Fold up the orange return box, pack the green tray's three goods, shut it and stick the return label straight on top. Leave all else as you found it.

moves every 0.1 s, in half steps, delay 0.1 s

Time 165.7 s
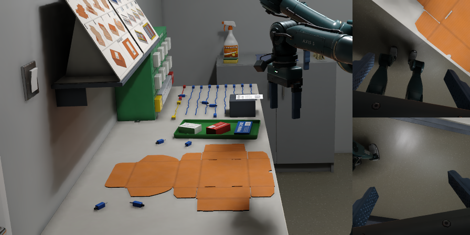C516 R613605789500600501466499594110e581533723 L570602619500600500467500594110e616557560

hold
R500506500 L500506500
R500520500e500518500 L500520500e500518500
R500536500e500536500 L500536500e500536500
R500548500e500548500 L500548500e500548500
R500552500e499548502 L500552500e500550500
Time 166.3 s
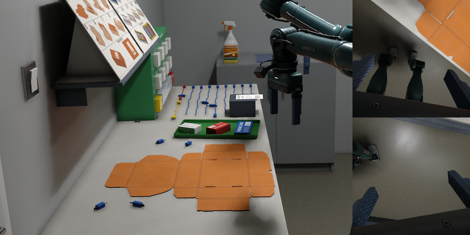C516 R613610789500600501466499594110e581536723 L571608619500600500467500594110e616560560

R500550500e499546502 L500550500e500548500
R500538500e501542498 L500538500e500540500
R500520500e501530496 L500520500e501526502
hold
hold
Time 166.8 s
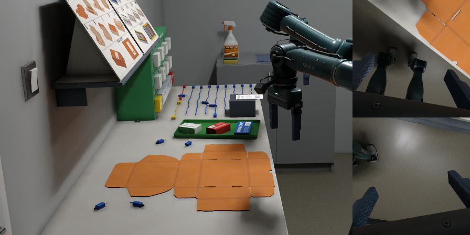C516 R613619789500600501466499594110e581547723 L570617619500600500467500594110e616571560

hold
hold
L477514463506500510487
L456524426509500519475
L445530404512502524500
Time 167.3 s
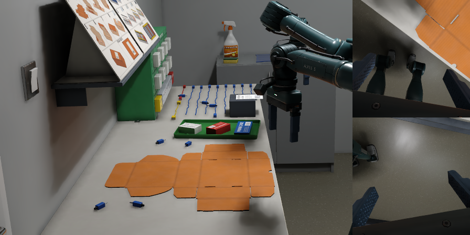C516 R613620789500600501466500594110e581547722 L568619615496600502467497594102e617572558

L443530406512502526475
L444530408512502526500
L444530408512500526480e544532446
L445528406512500526500e542532453
L449526414510500523500e537530462
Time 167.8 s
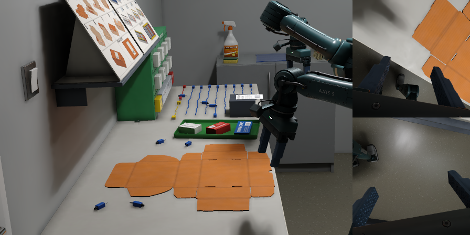C516 R613619789500600501466499594110e581547723 L553626591474596513471480594060e628581541

L468518444507500514500
hold
hold
hold
L500500500
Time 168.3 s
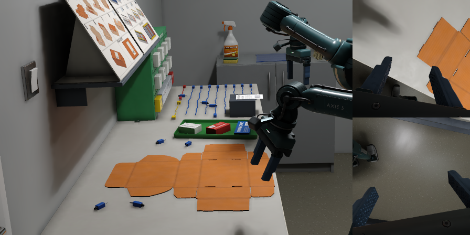C516 R613619789500600501466499594110e581548722 L548629581466592517473473593060e633585536

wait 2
R499498502
R499496502502502499500
R501494502502504499500
R501492504504506499500e491510495
R500488506505508497500e489516495
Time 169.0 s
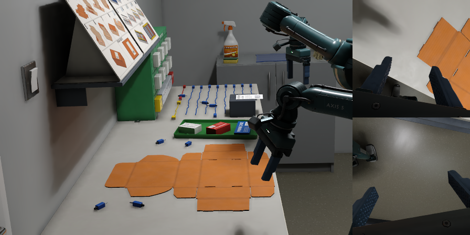C516 R613619789501600502468498595110e581548722 L548629581466592517473473593060e633585537

R500486508507510496500e488516491
R497482510509510496500e487518488
R497478510511512497500e485522488
R497476510511512497500e483526487
R495474509511514497500e483528487
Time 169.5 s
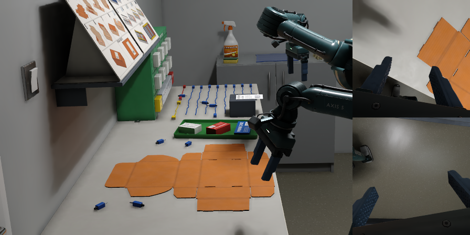C516 R613615791503600508475493597110e577552719 L548629581466592517473473593060e633585537

R493472511513514497500e483532487
R491470510516516496500e482536483
R487468511518516496500e480540480
R483466508518516496500e480544480
R478464506519514497500e481548478
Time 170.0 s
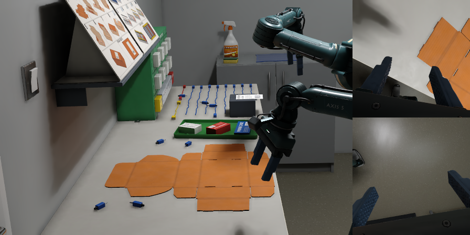C516 R610607794509597521489480597110e573561715 L548629581466593517473473593060e633585537

R474464505521514497500e483552479
R468462502523514498500e483558477
R463464500523512500500e485562479
R458466495523512500500e488568482
R453470491523510500500e492570483
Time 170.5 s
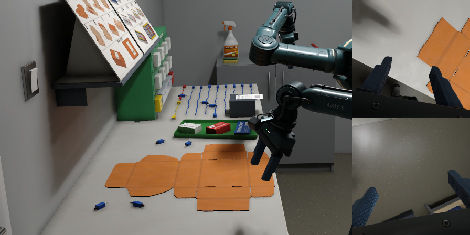C516 R603597794514592538500462593110e568575710 L548629581466592517473473593060e633585537

R445472487523508500500e494572478
R441478482523506500500e499576481
R436486476523504500500e503582480
R431494471523502500500e509588482
R427502464521500499500e515588483
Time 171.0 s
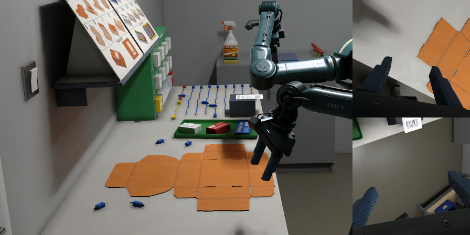C516 R588591790517582555506444582110e567595704 L548629581466592517473473593060e633585537

R423514456519496499500e521590483
R417524448519492499500e528592481
R406532433518482496500e535592478
R388536408517466492500e542590474
R371532380514446487500e540574465
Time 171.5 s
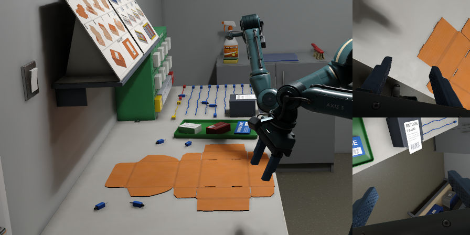C516 R567595777514570570501430571110e574619699 L548629581466593517473474593060e633585537

R361516357510424486500e532548457
R356496335510406486500e523524452
R358484312509392490500e517510451
R374484306507392498500e514504456
R399490315498404508500e513506466
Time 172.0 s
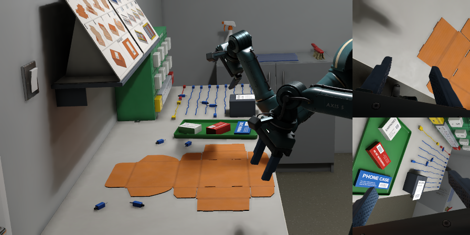C516 R536599743478563574456425550110e582631689 L548629581466592517473474593060e633585537

R422498330486420515500e511506476
R438502340472436519500e509506484
R451504350457450521500e507506489
R463504362438464521500e506504493
R474500373425476517500e503502495
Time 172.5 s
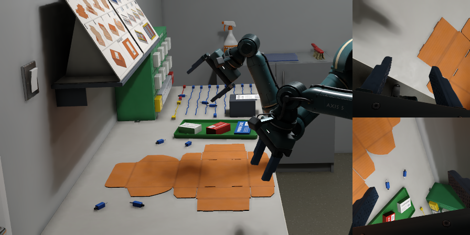C516 R515599698430563533439423519110e585633683 L548629581466593517473474593060e633585537

R483494386417488509500e501500498
R489488402413496501500e498498501
R495482418413502493500e497496503
R501478428415504485500e495494503
R506472433416506479500e495494503
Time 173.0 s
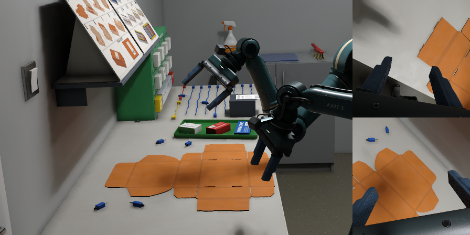C516 R510599666425561475440451563110e585633682 L548629581466593517473473593060e633585537

R509470434416504473500e495496503
R515468438418504467500e495496505
R518466443422502460500e494494507
R520462443425498455500e492492508
R521458446428494452500e489490509
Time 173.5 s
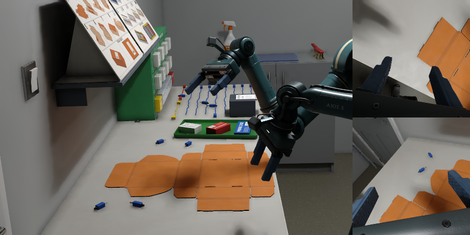C516 R513593650435549441439514578110e584632683 L548629581466593517473473593060e633585537

R519456445435492449500e486486515
R517448436444488446500e476472527
R517450422467482454500e463454538
R516468417495480472500e460444541
R520488425515482492500e465444538
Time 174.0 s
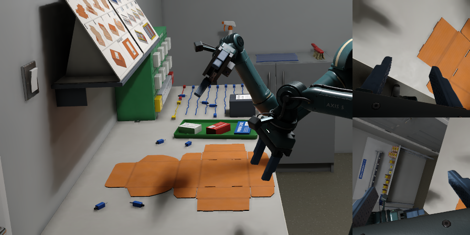C516 R518580633462532413459578547110e579625689 L548629581466592517473473593060e633585537

R529504431526482505500e473448532
R537516440531482508500e477450525
R539526446531482508500e480452521
R539534457529484506500e484456521
R534542466530486504500e487456519
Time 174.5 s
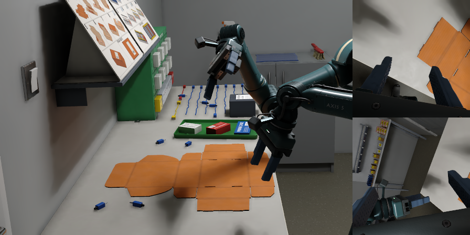C516 R526581615476551417451568556110e571612696 L548629581466593517473473593060e633585537

R530548475531488502500e488458520
R523554485531490500500e489458518
R516556496531494500500e491460518
R512556503529496500500e493462519
R507556512528498497500e495464519
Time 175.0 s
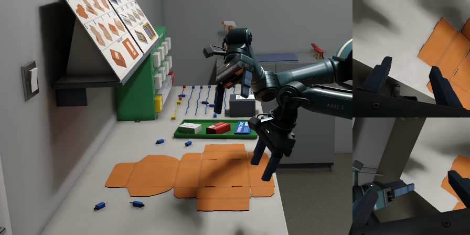C516 R532593610482569430445552566110e568601701 L548629581466593517473473593060e633585537

R501556519526500497500e496466522
R498554524524502496500e497466520
R494552529524504496500e498470516
R493548533522504496500e499472518
R490546537521504493500e500476516
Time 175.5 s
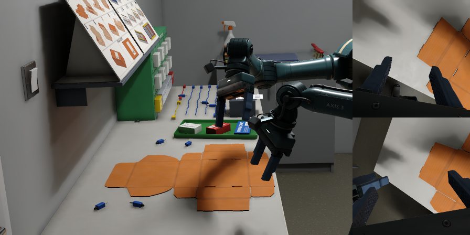C516 R533608615483585450446535577110e567592706 L548629581466592517473473593060e633585537

R490542539520506495500e500476516
R490540539518508495500e500476515 Le500502500
R490534539516508496500e502476515 Le500498500
R487534540516508496500e502480515
R487530540516508496500e503484513
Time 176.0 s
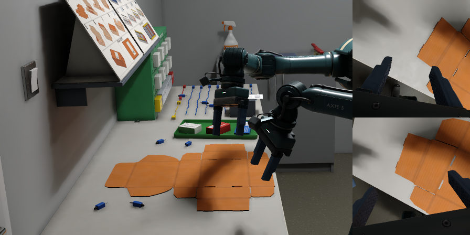C516 R530619625485593466452523585110e567586710 L548629581466592517473473593060e633585537

R490524539514508495500e503482513
R490524537512508495500e502486509
R489520532509506496500e502484509
R492518531509506498500e500490506
R495514528507506498500e500490506
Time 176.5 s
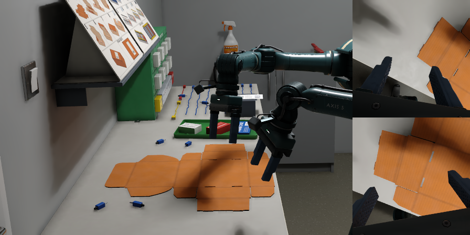C516 R527626634486597478459515590110e568582713 L548629581466593517473473593060e633585537

R496512524507504498500e502490507
R493510519505504497500e502492507
R496508515504504499500
R497506510
R500504506
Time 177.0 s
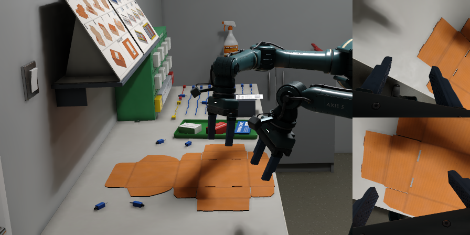C516 R526628640487598483463511592110e568580715 L548629581466592517473473593060e633585536

R499502502501500498500
hold
R500500500
hold
hold
B501500494
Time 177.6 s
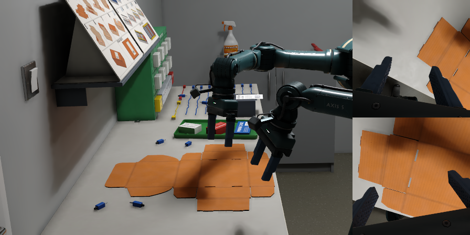C516 R525629641488598484463510592110e568580716 L548629581466592517473473593060e633585536

B504500481
B508500464
B512500449
B514500438
B516499430
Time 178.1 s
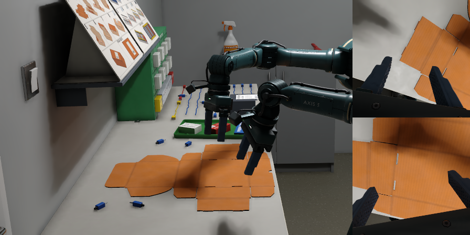C516 R522629654486598485472510595110e572580724 L539629592467592520482473595060e620585540

B517499426
L499500502 B517499427
B515500433
B512500443
B510500455
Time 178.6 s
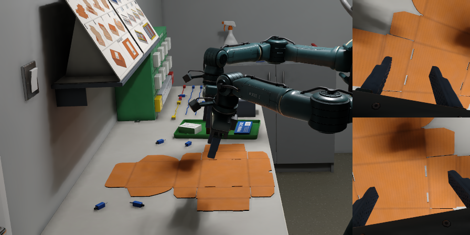C516 R519629694483598489499511599110e585580746 L518629630474593528508474596060e584585556

B507500469
B503500486
hold
hold
hold
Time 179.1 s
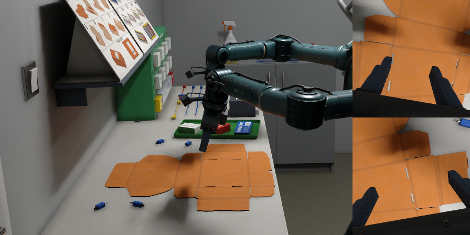C516 R520629704482598491506511599110e591580753 L515629641476593530515474595060e573585564

hold
hold
hold
R484542500502500492500 L484536527504502501493
R466582501504500485495 L467570553508502502485
R458608501505502481500 L459592566510502503500
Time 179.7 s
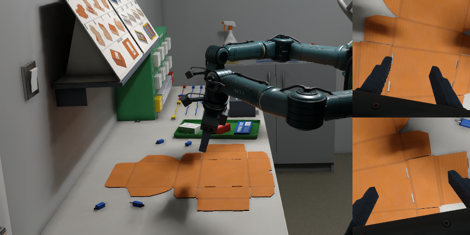C516 R519631704484598491507510599110e590581752 L514631642476592531516473595060e572586565

R460604502507502481494 L460588564512504503489
R469592500506500485500 L468580556511504505500
R473582499505500489500 L472576544507502504500e493538548
R483570502 L483568526
R494554500 L494552509502500501500
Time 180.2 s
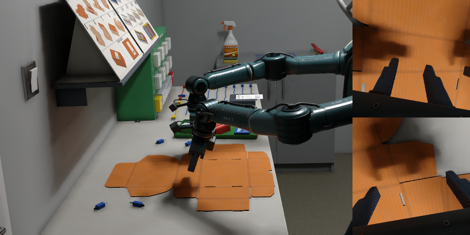C516 R511655704498600496508504600104e581594733 L505651656475589538519466592040e568599580

R499530502 L500530500
hold
L500510500
hold
R501510498
R501506488 L500514500
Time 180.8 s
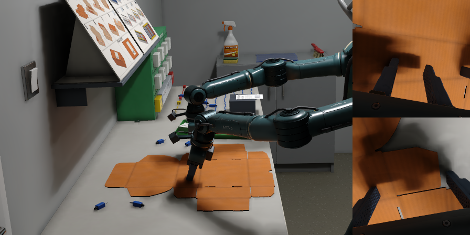C516 R510663705499600498509502600104e580597729 L504660658474588540520465592040e568602582

R501504480 L500518500
R499504479 L500520500
R499502487
R497494495
R498484493e498484501
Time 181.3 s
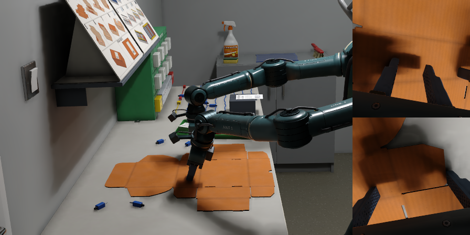C516 R510663703499600498508502600105e580597729 L504660658474588539520465592039e568602582

R498472491
R497464487
R496460482
R497466481
R499492498
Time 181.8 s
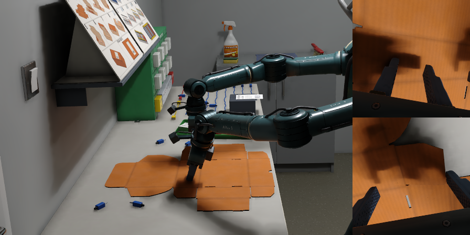C516 R510655701499600498509502600105e580593729 L504660658474588539519465592039e568602582

R500522516
R500544523
R498548516
R498534499
R495512486
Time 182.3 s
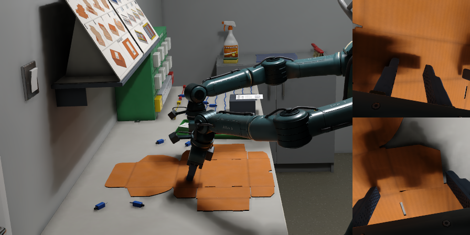C516 R510662704499600497509503600104e580596730 L504660658474588539519465592039e568602582

R496486482
R497470487500500500496
R496456482497500505500
R495450474495500511483e502468523
R492450467491500516500
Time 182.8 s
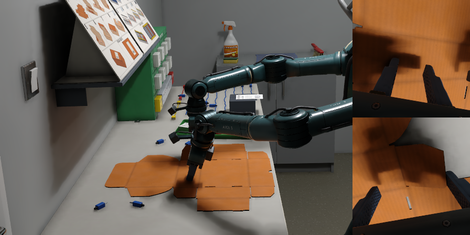C516 R510655701497600497509504600097e580594730 L504660658474588539519465592039e568602582

R489454456487498519475
R486468451482496520500
R487482449480496521476
R487500449480496521500
R486516451480496520481
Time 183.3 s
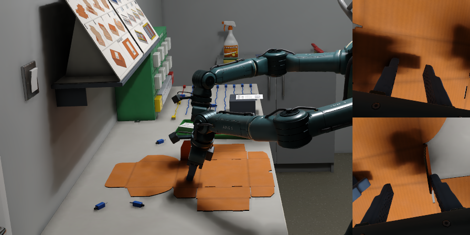C516 R507647689479596484505518598055e582590737 L504660658474588539519465592039e568602582

R488534460481496516500
R490546466482496514500
R492554475483494510500e510536509
R495554482486494507500e507530504
R496538493e506520502
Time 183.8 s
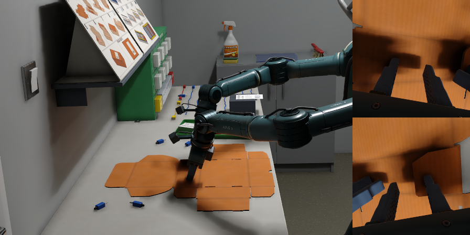C516 R505656680469589468497533594040e584598740 L504660658474588539519465592039e568602582

R497516497498500501500
hold
hold
L500492485497500495507
L500472469492498492522
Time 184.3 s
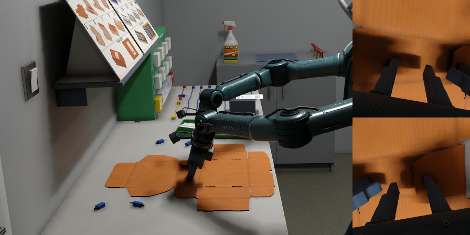C516 R505658679467588466497535594040e584600740 L504660658474588539520465592039e568602582

L498476452485496486500
L501492451480498482525
L501510451478498482500
L500516448478496484521
L500516448476496483500
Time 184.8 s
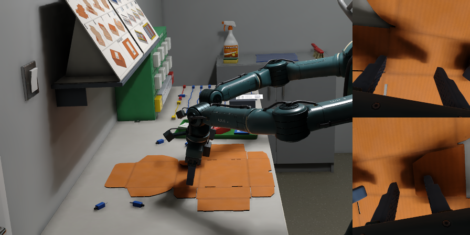C516 R505658679468588466497535594040e584600740 L504657646485596524513478597080e568598582

L500512448476498483520
L499512450476496481500
L500514452478496484500
L500522469486498490500e499498518
L499526487
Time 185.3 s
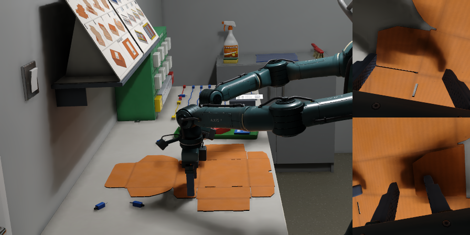C516 R505658679467588466497535594040e584600740 L505660635499600506509494599104e567597589

L500520508
L501510521
L501508519
L501504513
L501496511
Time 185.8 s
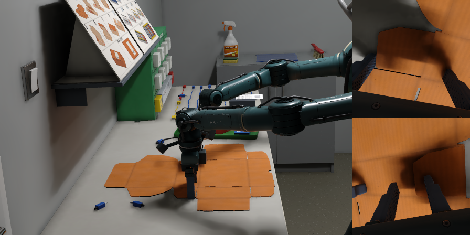C516 R505658679467588466497535594040e584600740 L505663634500600502508498600105e566597591

L501486513
L500474515
R501512498 L502464517
L502462523
L502466523
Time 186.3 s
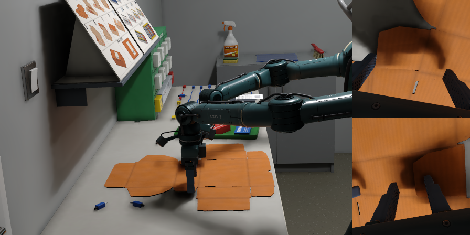C516 R505658680467588466497535594040e584600740 L505657635500600502508498600105e566595591

L500494506
L499524487
L497546481
L497548487
L498534501
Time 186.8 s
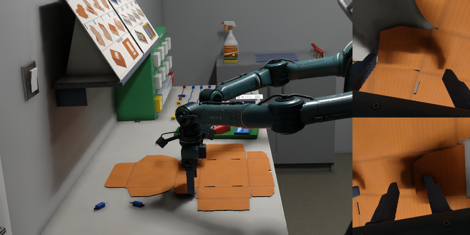C516 R505658680467588466497535594040e585600740 L505660634500600503509497600104e566595590

L501512513
L500488516
L500472516500500500495
L500456523503500505500e497472495
L500448529508502510479e500466477
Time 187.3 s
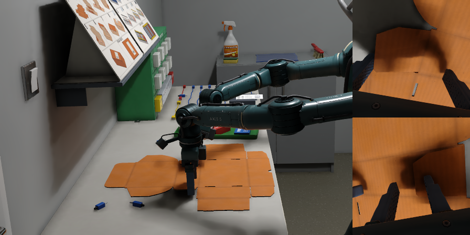C516 R505658680467588466497535594040e584600740 L505659635500600502508498600101e566596591

L500448537512502516500
L498456545516502517476
L497466549522502516500
L496478553524504517477
L496500553524504517500
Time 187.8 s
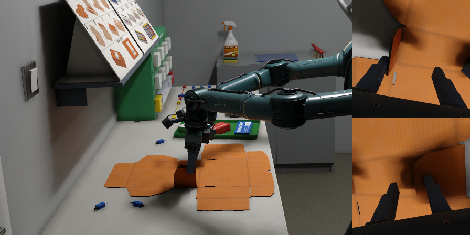C516 R505658680467588466497535594040e585600740 L505647646486598516510486598064e566590585

L498516553522504516480
L497534541521504514500
L497546532520506510500
L498556524517506507500
L499554518515504504500e505532495
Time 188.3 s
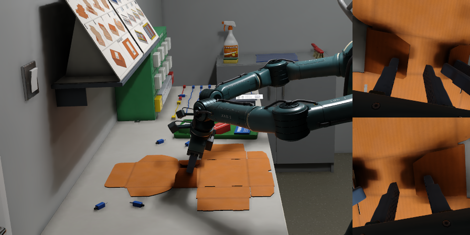C516 R505658680467588466497535594040e584600740 L504654657475591534517469594040e568597582

L497536510
hold
hold
R502480509502500492500 L498484491495500495500
R502450523509502488500 L498454477490498491500
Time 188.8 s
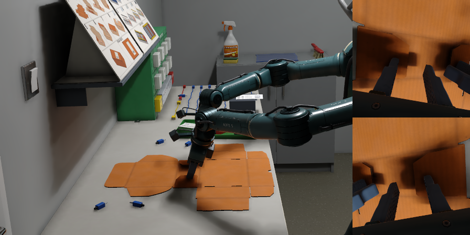C516 R505658680467588466497535594040e585600740 L504658658474588539519465592039e568601581

R503436544514504487500 L495436457484494490500
R510446555516504486500 L500444446482494489500
R512460563517504484500 L500458438481496487500
R513466559517502484505 L504466439480500488505
R511472530513488491500 L519470468483514493500
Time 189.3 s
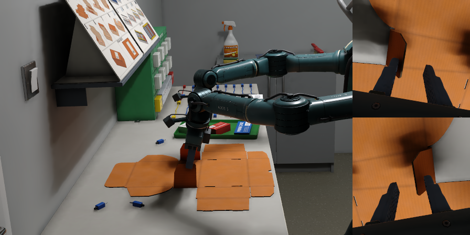C516 R507646691477595477503524597040e584592741 L504646647481595526513476596040e567592580

R510476494506472500506 L537476500488528499509
R509482475503462503500 L545482518491538502500e500482494
R507482473503460505506 L547488519491540502505
R507486473503462505500e494490490 L549496517492538500500
R507492473503462505505e496492491 L550504515492538500504
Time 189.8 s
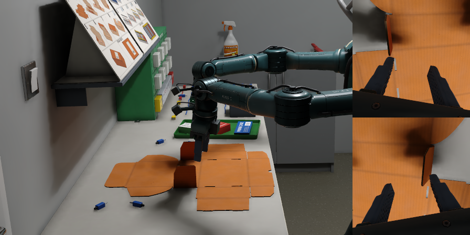C516 R509639690483596479477517596057e583588740 L514640646489598518538487591054e568587578

R508496471503462505500 L550510514493538502500
R508500469503462505506 L552514514493540502505
R507504467503462505500 L553514512491540502500
R507508467503462505505 L553514512492538500504
R506508469503462505500 L553514512492538500500
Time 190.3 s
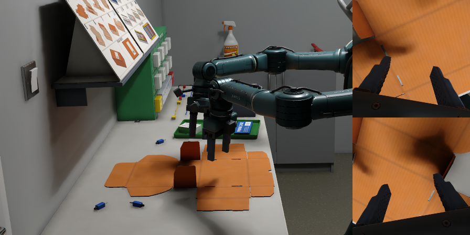C516 R511639682487596477445513583072e582588737 L527642650493599515568494573066e568588576

R508508471503462505506 L551514512491538502505
R507512473503462505500 L550514514493538502500
R507516475503462505505 L552514514493538502504
R503520480503462505500 L550514514492538500500e498496508
R503524482503462505505 L550516514492540500505e497494512
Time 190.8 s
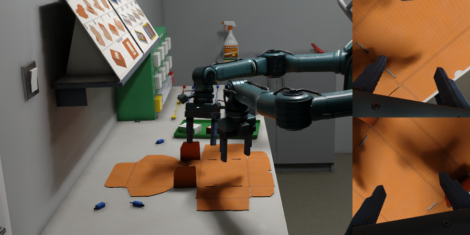C516 R513642675491596475420508559084e580590732 L540646653495599510589500546076e568589577

R501528488503462505500e498508485 L548520513491540502500
R503532490503462505506 L546524513493538502505
R502532492503462505500 L542530511493538502500
R503534490503462505505 L538534512492538500504
R501532490503462505500 L536538514492538500500
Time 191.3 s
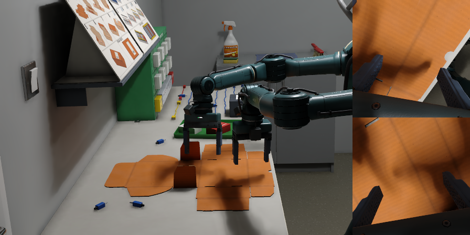C516 R514650672496597475404503529099e579593727 L552652656496600504599503513090e567589580

R500530492503464505500 L532538511493536502500
R500518494501478502500 L521524506496524501500
R501506498 L508508502
R500500500500498500500 L499500502500500500500
hold
